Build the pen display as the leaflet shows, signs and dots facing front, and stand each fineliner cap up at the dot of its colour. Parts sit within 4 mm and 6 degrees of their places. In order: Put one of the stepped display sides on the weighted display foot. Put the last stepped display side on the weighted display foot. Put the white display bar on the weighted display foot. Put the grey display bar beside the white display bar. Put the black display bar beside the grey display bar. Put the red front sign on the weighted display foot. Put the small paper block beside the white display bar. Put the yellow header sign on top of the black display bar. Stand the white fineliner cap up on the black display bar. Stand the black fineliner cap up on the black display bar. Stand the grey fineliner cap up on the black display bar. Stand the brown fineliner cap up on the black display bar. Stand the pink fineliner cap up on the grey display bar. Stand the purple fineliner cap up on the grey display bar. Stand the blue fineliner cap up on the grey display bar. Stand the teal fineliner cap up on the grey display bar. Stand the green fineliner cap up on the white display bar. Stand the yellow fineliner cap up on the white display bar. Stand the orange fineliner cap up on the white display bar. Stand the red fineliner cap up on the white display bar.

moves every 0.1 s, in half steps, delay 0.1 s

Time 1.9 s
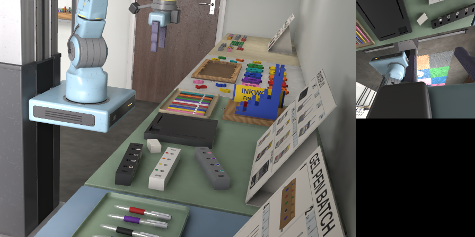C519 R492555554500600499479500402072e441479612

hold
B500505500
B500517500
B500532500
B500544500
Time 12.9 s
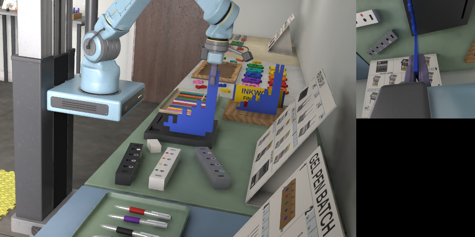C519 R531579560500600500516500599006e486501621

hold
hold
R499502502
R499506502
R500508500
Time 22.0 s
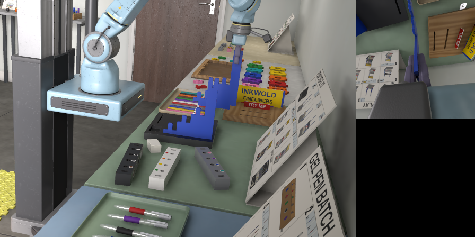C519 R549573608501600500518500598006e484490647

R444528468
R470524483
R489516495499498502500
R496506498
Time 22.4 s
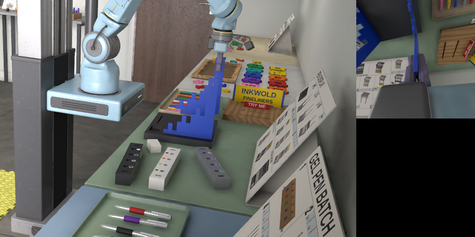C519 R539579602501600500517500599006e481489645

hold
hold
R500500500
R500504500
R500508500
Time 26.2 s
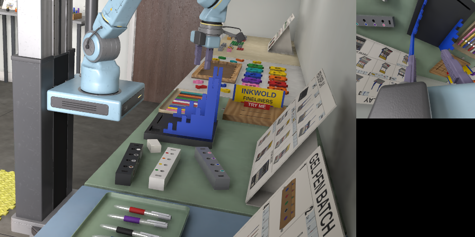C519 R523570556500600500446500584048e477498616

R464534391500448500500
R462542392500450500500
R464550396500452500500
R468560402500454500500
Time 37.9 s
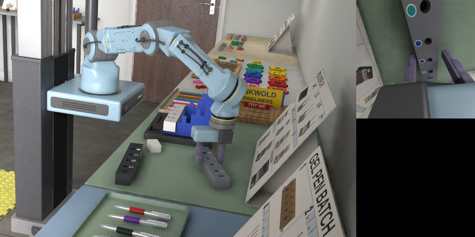C519 R537623518501600500402501479050e489554582

R494504499
R496500500
hold
hold
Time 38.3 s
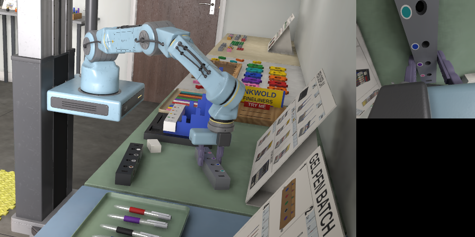C519 R536624518501600500402501479039e488553582

R500500500500500500462
hold
hold
hold
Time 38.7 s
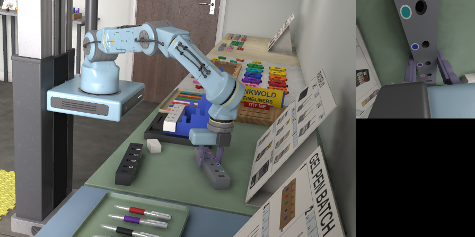C519 R536624518501600500402501479037e488553582

hold
hold
R500498500
R500488500
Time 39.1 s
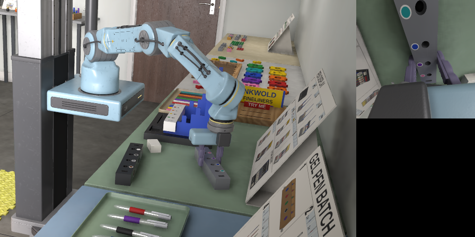C519 R536624518501600500402501479037e488553582

R500476500
R501468498
R500470500
R500482500
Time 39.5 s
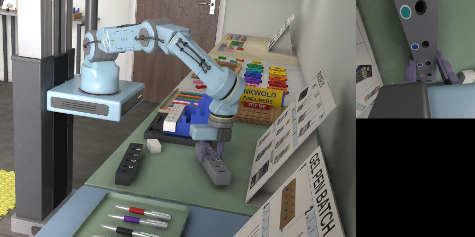C519 R536619518501600500402501479037e488551582

hold
hold
hold
R498478499499498502500
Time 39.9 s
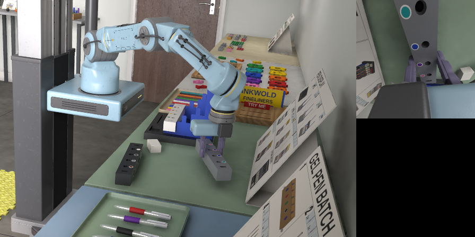C519 R536618518501600500402501479037e488550582

R497452501
R495418506500492500500e485454508
R491392513500484500500e480436513
R482384522500476500500
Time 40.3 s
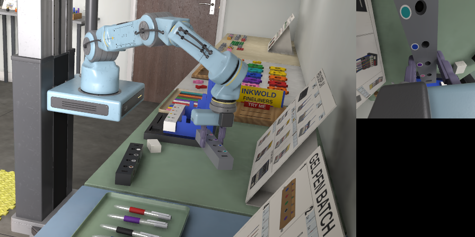C519 R535608519500600500403500476037e487545583

R478388531500466500500
R469394540500452500500
R463404549502442501500
R460420554502438501500
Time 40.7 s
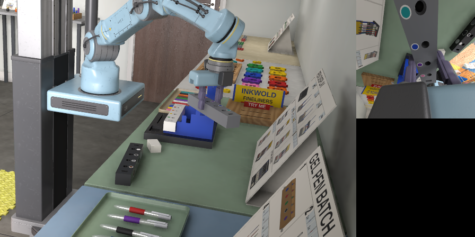C519 R529581527501600499416500446037e477520592

R459436556500436500500
R459450556500434500500
R461460557500434500500
R464470556502436501500
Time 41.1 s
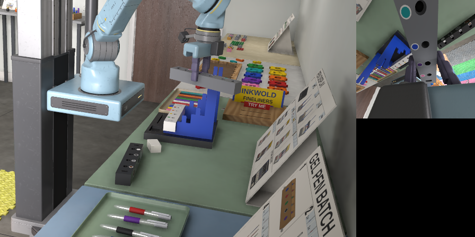C519 R520568539500600499451500413037e466504601

R464476556500436500500
R467486553500436500500
R467492553500434500500
R469498554500434500500
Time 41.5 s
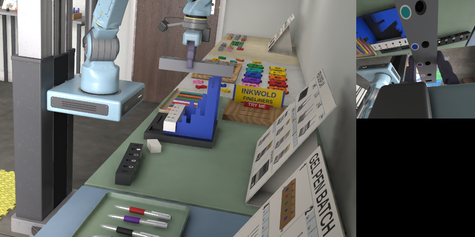C519 R513564549500600499492499400037e459496608

R471504555500436500500e458472531
R473510554500436500500
R474516552503436499500
R479522552501436498500
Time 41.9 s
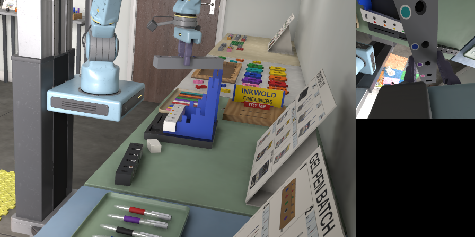C519 R506565563500600499547499412037e449489616

R483532552500434500500
R488542552500434500500
R496554549500436500500
R507574544501440498500
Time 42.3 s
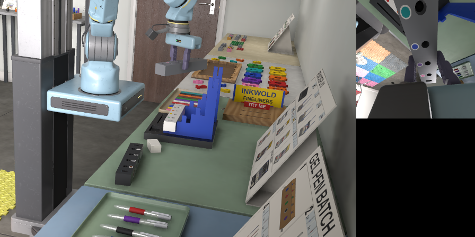C519 R502574574500600499584500445037e445487620

R523590540501442498500
R536594527500456500500
R543586512500474500500
R536566504500488500500
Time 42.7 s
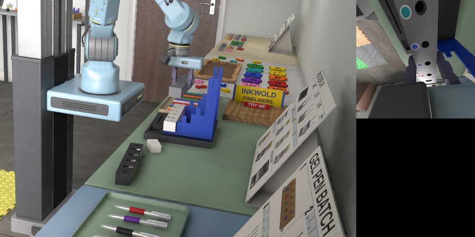C519 R508593581500600500598500480037e452494609

R522538500
R512514499
R504504497
R498500499501500498500
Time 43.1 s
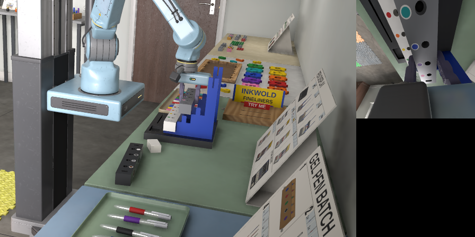C519 R512601581500600499599500483037e456497606

hold
hold
hold
R500504500
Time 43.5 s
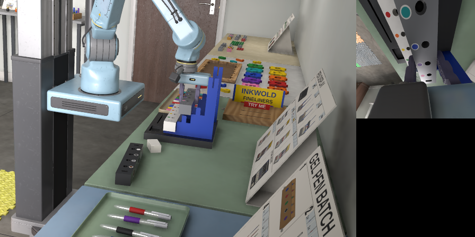C519 R512601581501600500599499484037e455497606

R500508500
R500510500
R500510500
R500510500
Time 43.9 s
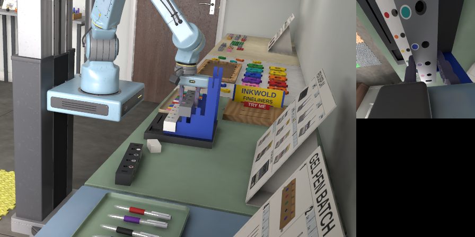C519 R512603581501600500599499483037e456497605

R499510502
R499510502
R500510500
R500510500
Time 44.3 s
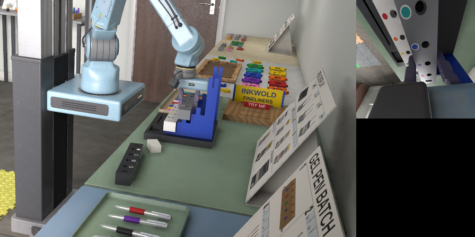C519 R512605581501600500599499483037e457498604

R500510500
R500510500
R500510500
R500506500
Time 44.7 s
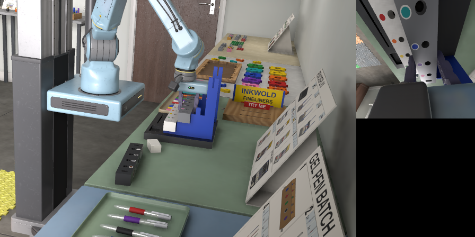C519 R512608581501600500599499483037e458500603

R500504500500500500510
hold
hold
hold
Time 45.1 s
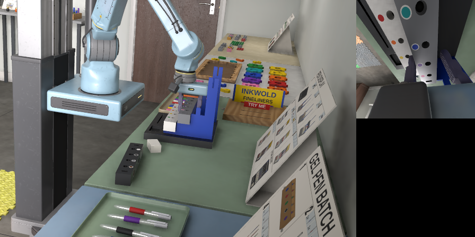C519 R512608581501600500599499483047e458500603

hold
R497498501
R496498500
R496498500
hold
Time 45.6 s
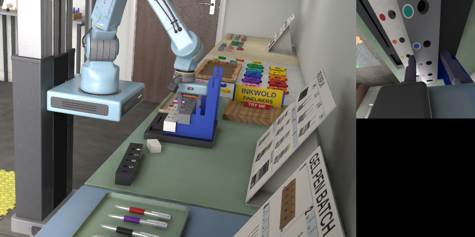C519 R511608581501600500599499483047e458500603

hold
hold
R500484500e490494502
R500464500e483486512
R498434495500504500500e475472528
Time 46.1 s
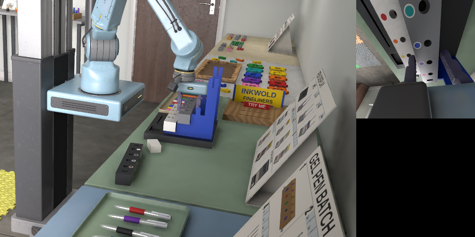C519 R511607581501600500599499483047e457499603

R496410489500512500500e469464540
R489400472502532501500
R483408458504550502500
R481426448504560500500
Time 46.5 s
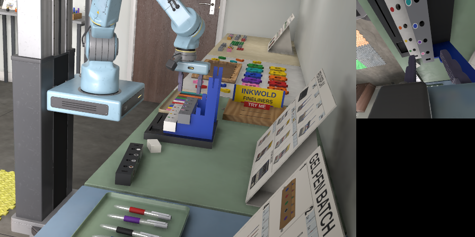C519 R510586577500600500594500467047e450491612

R479442447504566502500
R480460446505566503500
R479470447505564503500
R479478447504564504500
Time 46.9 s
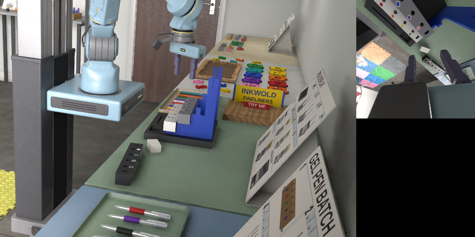C519 R506575567501600503572502431047e449491613

R481482448503564504500
R480488446503564504500
R479492447504564504500
R481498448504564504500
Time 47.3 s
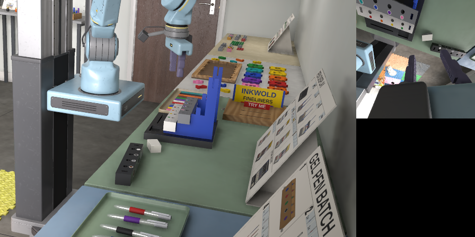C519 R501571555501600506530505405047e450493610

R479502447504562504500e504524469
R479504447504564506500e505526467
R479508447504564506500
R481512448504564506500
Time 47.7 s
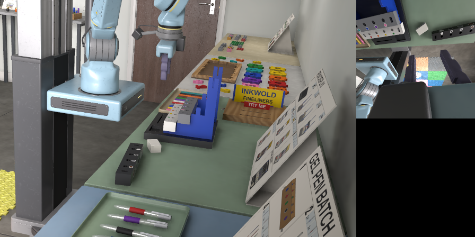C519 R496571542501600510475510404047e453499601

R481516448504564506500
R482522446505562507500
R480526446505564509500
R479532447505564509500
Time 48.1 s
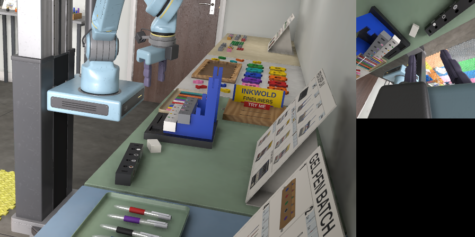C519 R492575530502599513432510427047e456508593

R481540448503564508500
R481550448503562508500
R481562448505562509500
R481580448505560509500
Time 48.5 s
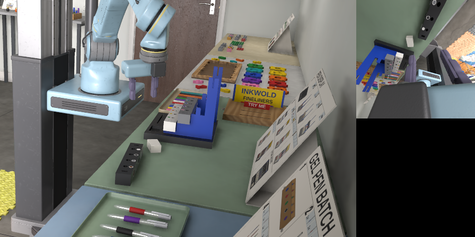C519 R489583520502599514408507463047e458516587

R483596454503554508500
R487600467501540507500
R493594479502526505500
R498570490501514503500
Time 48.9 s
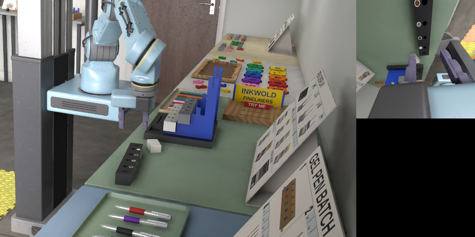C519 R485603510502599517400502502047e461532577

R499546497
R500520500
hold
hold
